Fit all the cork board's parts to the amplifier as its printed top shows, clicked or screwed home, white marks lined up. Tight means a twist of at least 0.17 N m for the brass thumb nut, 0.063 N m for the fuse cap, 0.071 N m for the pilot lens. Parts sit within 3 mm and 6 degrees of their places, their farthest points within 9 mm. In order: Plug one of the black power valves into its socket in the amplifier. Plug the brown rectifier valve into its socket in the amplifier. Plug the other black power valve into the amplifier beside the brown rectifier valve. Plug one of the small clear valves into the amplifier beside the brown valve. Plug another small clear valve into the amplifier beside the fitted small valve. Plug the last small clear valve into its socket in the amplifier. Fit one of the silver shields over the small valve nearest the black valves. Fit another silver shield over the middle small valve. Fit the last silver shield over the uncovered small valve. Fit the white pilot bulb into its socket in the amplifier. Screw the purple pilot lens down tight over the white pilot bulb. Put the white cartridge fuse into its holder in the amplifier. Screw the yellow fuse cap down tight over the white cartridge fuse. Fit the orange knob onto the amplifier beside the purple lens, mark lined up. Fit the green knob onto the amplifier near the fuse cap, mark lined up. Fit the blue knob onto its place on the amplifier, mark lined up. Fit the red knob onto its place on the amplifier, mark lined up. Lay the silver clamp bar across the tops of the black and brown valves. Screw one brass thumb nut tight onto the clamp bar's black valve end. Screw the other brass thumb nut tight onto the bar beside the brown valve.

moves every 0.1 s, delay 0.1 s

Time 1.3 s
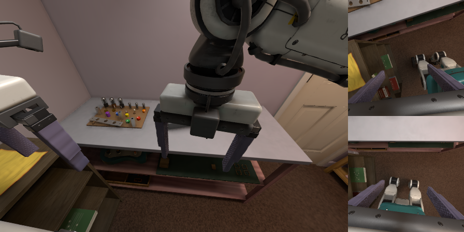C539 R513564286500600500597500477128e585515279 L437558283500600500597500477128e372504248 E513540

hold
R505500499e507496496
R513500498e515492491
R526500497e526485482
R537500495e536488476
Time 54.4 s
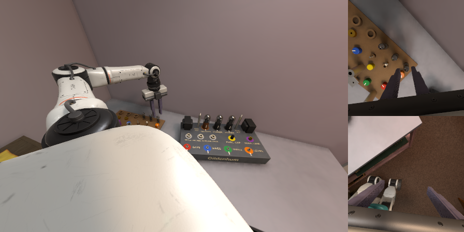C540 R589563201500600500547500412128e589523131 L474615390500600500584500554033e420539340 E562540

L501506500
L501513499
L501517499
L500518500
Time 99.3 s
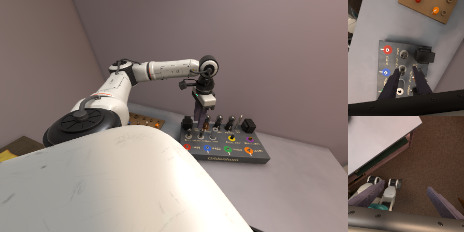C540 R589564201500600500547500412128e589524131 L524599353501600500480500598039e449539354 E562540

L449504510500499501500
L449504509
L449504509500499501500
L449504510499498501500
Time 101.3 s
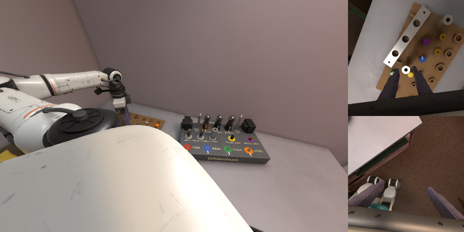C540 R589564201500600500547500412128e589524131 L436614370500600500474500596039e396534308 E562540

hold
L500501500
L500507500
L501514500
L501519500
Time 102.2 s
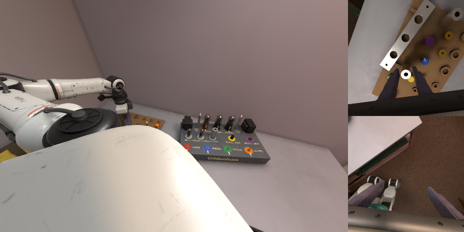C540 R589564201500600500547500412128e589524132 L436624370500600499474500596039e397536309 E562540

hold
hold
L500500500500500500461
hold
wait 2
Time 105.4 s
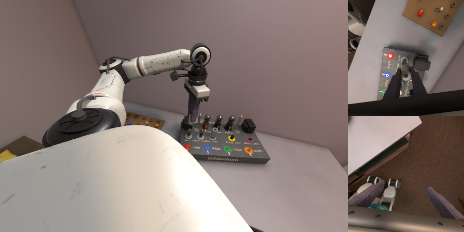C540 R589564201500600500547500412128e589524132 L524589352499600500473500596025e451538355 E562540

L525509495e522500503
L513517497e508500502
L504518499
L500515500
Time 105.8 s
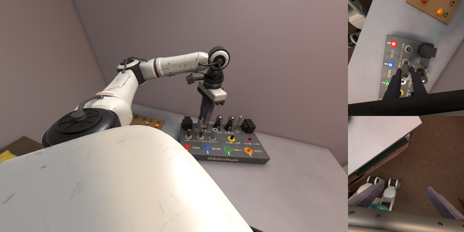C540 R589564201500600500547500412128e589524131 L536593349500600500473500596025e462539356 E562540

L500508500
hold
L500500500
hold
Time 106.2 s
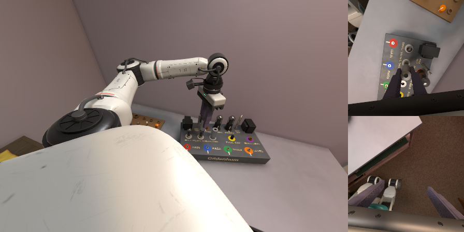C540 R589564201500600500547500412128e589524132 L536596349500600500473500596025e462540356 E562540

hold
L500502500
L500504501
L500506501
L500507500
L500512500
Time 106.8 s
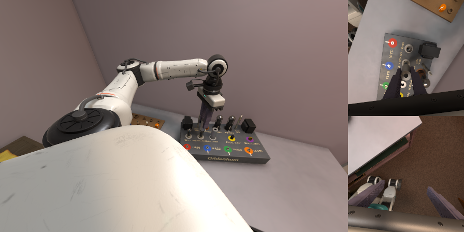C540 R589564201500600500547500412128e589524132 L536598349500600500473500596025e462540356 E562540

L500516500
L500519500
L500519500
L500516500
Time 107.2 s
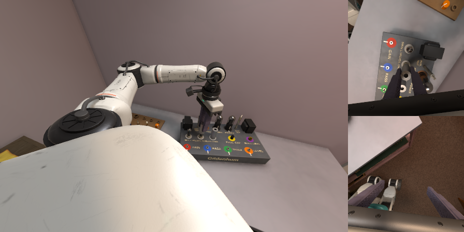C540 R589564201500600500547500412128e589524132 L536605349500600500473500596025e461542356 E562540

L500512500
L500510500
L500509500
L500512500
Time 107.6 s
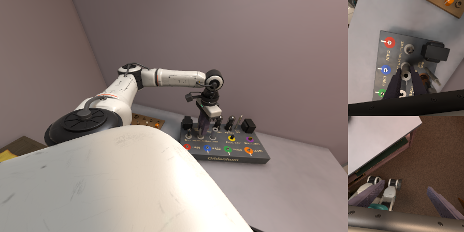C540 R589564201500600500547500412128e589524132 L536610349500600500473500596026e461543356 E562540

L499515500
L498517500
L497519499
L496519499
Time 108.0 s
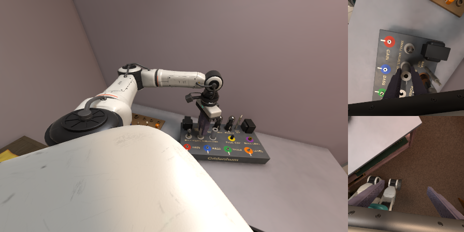C540 R589564202500600500547500412128e590524132 L537611350502600500473500596026e461544357 E562540

hold
L495515499
hold
L495515499
L495517499
L494520499
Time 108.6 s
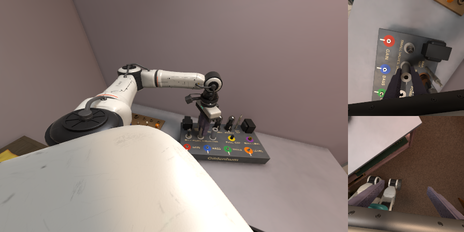C540 R589564202500600500547500412128e589524132 L537611350502600500473500596026e461544357 E562540

hold
hold
hold
hold
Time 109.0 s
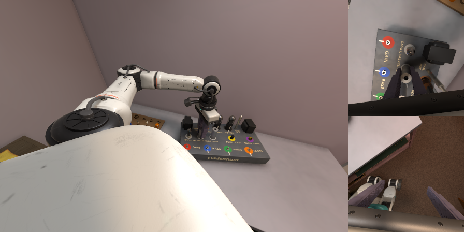C540 R589564202500600500547500412128e589524132 L536615349502600500474500596026e460544356 E562540

L499503501
L500501501
L501499501
L501498501
hold
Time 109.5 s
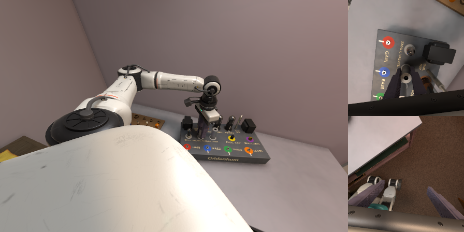C540 R589564201500600500547500412128e589524132 L536615349501600500474500596026e461544356 E562540

hold
L501502501
L501505501500500501510
L501503501500500501508
L501501501
hold
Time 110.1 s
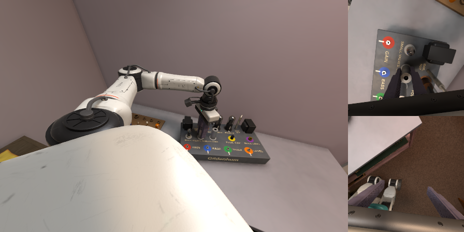C540 R589564201500600500547500412128e589524132 L536615349501600500474500596033e461544356 E562540

hold
hold
hold
hold
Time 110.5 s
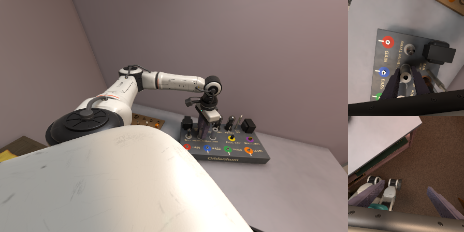C540 R589564201500600500547500412128e589524131 L536615349500600500474500596034e461544356 E562540

hold
L500492500
L500484500
L500476500
L498470500
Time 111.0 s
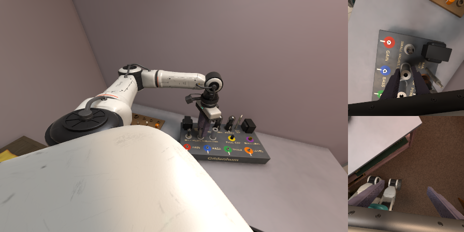C540 R589564201500600500547500412128e589524132 L536609349500600500474500596034e461543356 E562540

L490472503
L480480507500499500505
L465489511
L455496515500499500500
